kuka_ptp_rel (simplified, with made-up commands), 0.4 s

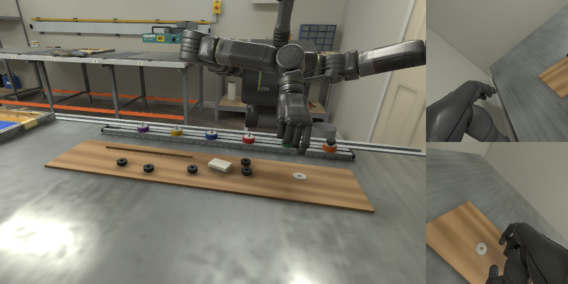R joints 119 12 -99 85 -109 71 -110, 607 44 65, -1 0 -100, 99 16 -1, 26, tips 16 18 106, 17 75 108, 6 44 74, -10 40 66, -22 39 59. L joints 137 60 -71 85 87 -105 24, 504 383 333, 0 0 -100, -100 0 0, 96, tips 15 12 123, 21 -106 124, 4 -106 125, -13 -107 122, -28 -104 102. Torso joints 133. Base. Camera 1186 -51 337, -89 -17 -42, -20 98 2

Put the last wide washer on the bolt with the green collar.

R: PTP_REL {A1 -2.39, A2 -3.07, A3 -0.87, A4 -5.04, A5 -1.22, A6 -2.17, A7 -1.25}
R: GRIP(26.6)
L: PTP_REL {A1 0.06, A2 -0.02, A3 0.02, A4 0.10, A5 0.02, A6 -0.07, A7 0.10}
